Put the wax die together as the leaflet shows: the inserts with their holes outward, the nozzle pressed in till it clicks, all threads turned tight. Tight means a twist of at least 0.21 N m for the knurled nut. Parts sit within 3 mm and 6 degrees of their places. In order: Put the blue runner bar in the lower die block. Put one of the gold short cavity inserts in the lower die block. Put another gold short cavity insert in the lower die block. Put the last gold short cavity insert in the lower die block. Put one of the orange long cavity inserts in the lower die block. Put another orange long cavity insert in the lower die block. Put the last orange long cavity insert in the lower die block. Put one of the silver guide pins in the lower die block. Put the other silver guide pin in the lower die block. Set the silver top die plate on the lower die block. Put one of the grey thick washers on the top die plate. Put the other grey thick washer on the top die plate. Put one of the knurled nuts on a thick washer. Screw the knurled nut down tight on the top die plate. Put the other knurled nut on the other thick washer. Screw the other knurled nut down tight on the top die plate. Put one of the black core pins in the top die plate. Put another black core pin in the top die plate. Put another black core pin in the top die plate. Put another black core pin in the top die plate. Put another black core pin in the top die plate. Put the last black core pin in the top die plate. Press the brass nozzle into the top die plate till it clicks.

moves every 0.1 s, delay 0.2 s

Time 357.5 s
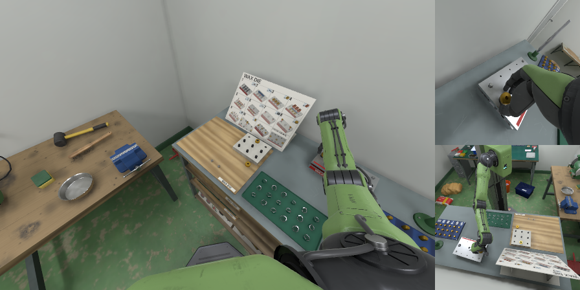C549 R628640353496600505589506454036t515521624i524572626m506572625r490540566e586596290

R500500501497483497500
R499500501497483496500
R499500501497483496500
R498500501497483496500
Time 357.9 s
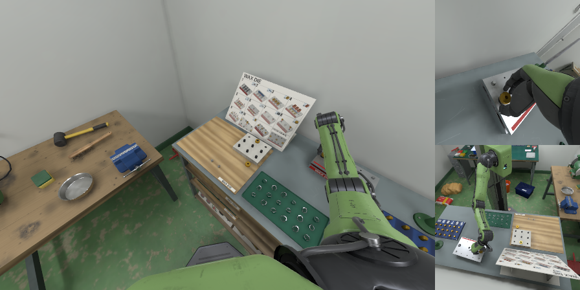C549 R629640353499600500597501477036t515521624i524572626m506572625r490540566e588599285

R499500501497483496500
R499500501497483495500
R499500500497484495500
R499500500498490497500
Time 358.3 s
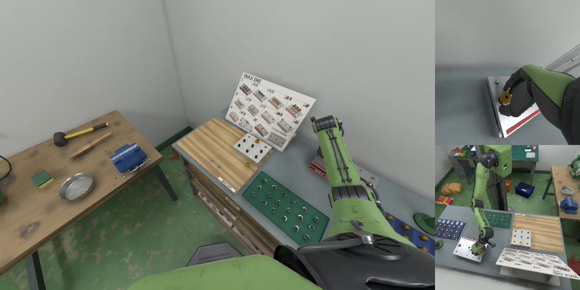C549 R628640353505600496600495501036t515521624i524572626m506572625r490540566e590601279

hold
hold
Rt500504500i500494499m500496500
R499500500t500511500i500493499m500489500
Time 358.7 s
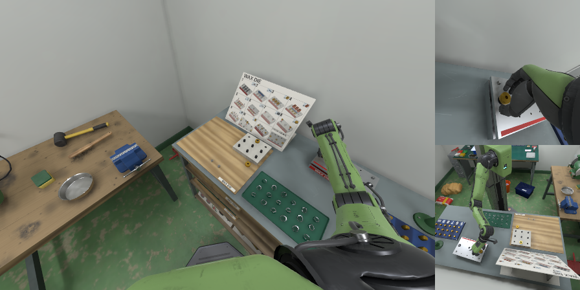C549 R628640353509599495599491513036t515521624i524572626m506572625r490540566e591602277

Rt500511500i500494500
Rt500504500i500496500m500495500
Rt500505498m500497498
Rt502519493i499490496m500491495r500500498
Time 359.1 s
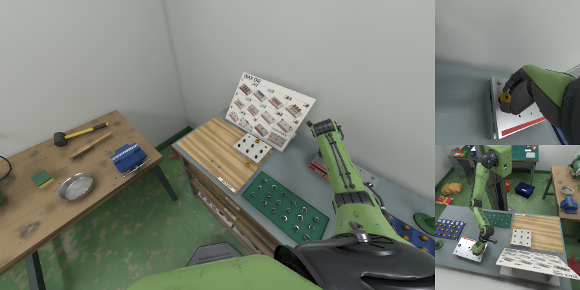C549 R628640353509599495599491513022t515528625i524566626m506565626r490540566e591602278

Rt504532486i498484494m500484492r500500497
Rt504535484i497483493m500483492
Rt503528489i497486495m499486494r500500497
R500499500501505502500t502523492i497488496m499488495r500500497
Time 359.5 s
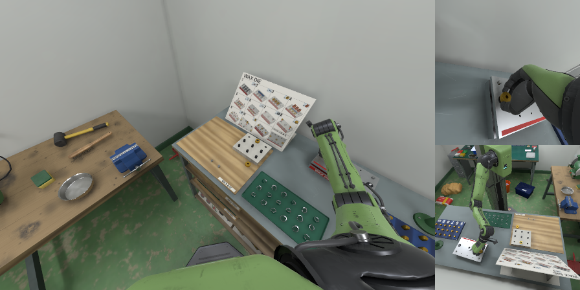C549 R628640353509599495599492513019t515530623i524565625m507564625r490540563e591602277

R501499500502511503500
R501499500503514504500t504526491i498486496m500487495r500500497
R501499499503513503500t505529488i498485495m500485494
R501499499502512503500t507533486i498484495m500483493r500501497
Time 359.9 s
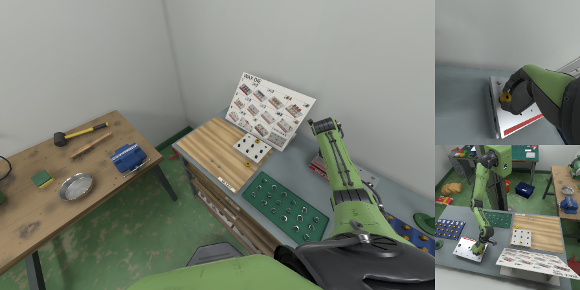C549 R628640353505600497600495501019t513530624i524564625m506564625r490540560e590601280

R500499499502511503500t508535484i497483494m499483492
R500499499502510502500t509535484r500501498
R500499499502510502500t510535484r500501499
R500499499501510502500
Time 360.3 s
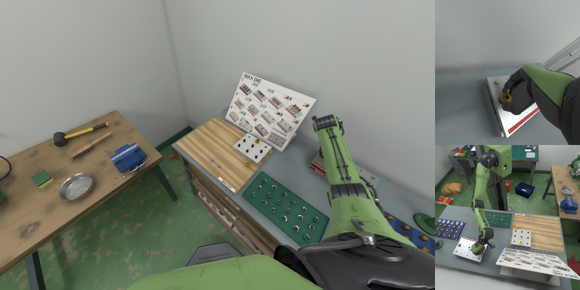C549 R628640353501600499599499486018t510530623i524563625m505563624r490541557e588600283

R500499499501510503500
R500499499501510502500t513535484r500501499
R500499498502511502500
R500499498502510502500t515535484
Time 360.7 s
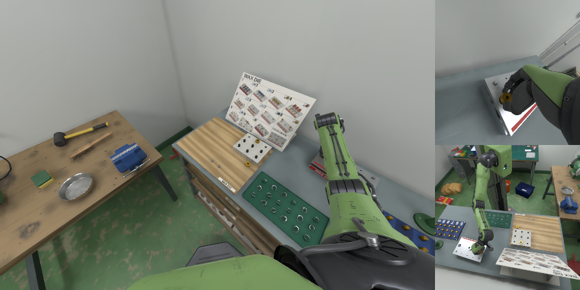C549 R628640353498600502596502473017t508530623i524562625m505563624r490542556e587598286

R500499499501509502500
R500499499501509502500t516535483
R500499499501510502500
R500499499502511502500t518535483m500484493
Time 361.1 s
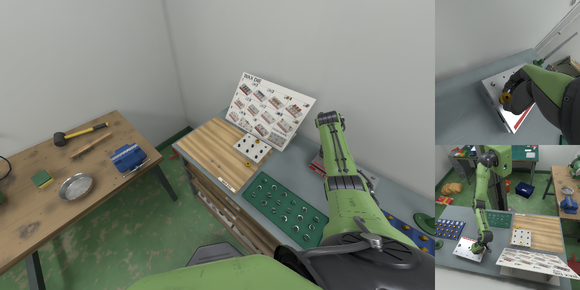C549 R628640352497600504592505461017t508530623i524562624m505563624r490543556e586597288

R500498500502511502500
R501498500502511502500t518534484i496483494m501486495
R501498501502511502500
R501498501502511501500t520533485m501489495
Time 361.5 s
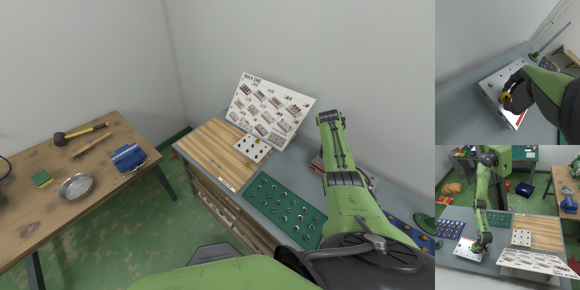C549 R628640352495600506586507449016t508531623i524563625m504561624r490543556e586595291

R501498501502510501500t521531486i497484494m500489495
R501499501501507501500t521529488i497485495m500490496
R501498502t521527489i497485494m500493497
Rt519526490m500497499
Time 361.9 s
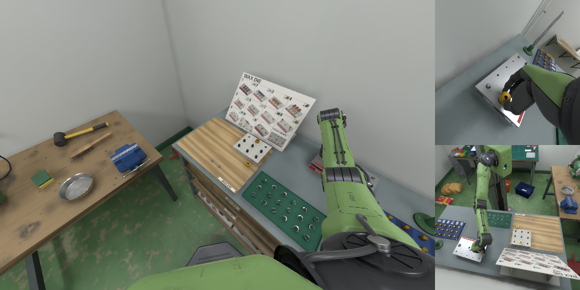C549 R628640352495600508579509439015t509531623i524564625m505558623r490543556e585594294

Rt517524490
Rt518525490
Rt519528488i497484494m500496498
R501501501500500500500t519531486i497482493m500494498
hold
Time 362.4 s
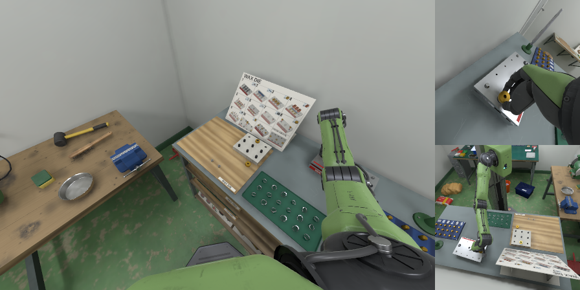C549 R628640352495600508578509438015t510531623i523564625m505558623r490543556e585593294

Rt519531486m500495499
Rt518530486m500497499
hold
Rt512520493i499487496m500498499
Rt503505499i500497499m500499500
Rt500499500i500501500m500501500
Rt500498500i499502500m500503500
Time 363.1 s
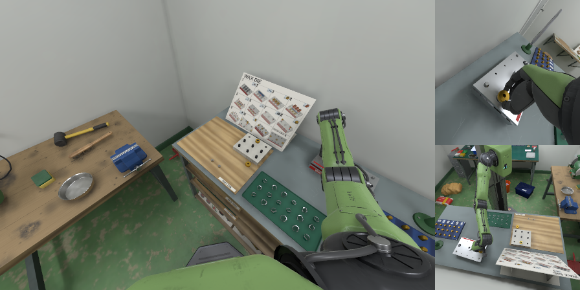C549 R628641351495600507578509439014t512531623i523565625m505556623r490543556e585594294

Rt502497500i499504500m500504500
Rt503495500i500506500m500508500r500500501
Rt505492500i501507500m500513501r500499505
Rt505493501i501503501m501512502r500497506
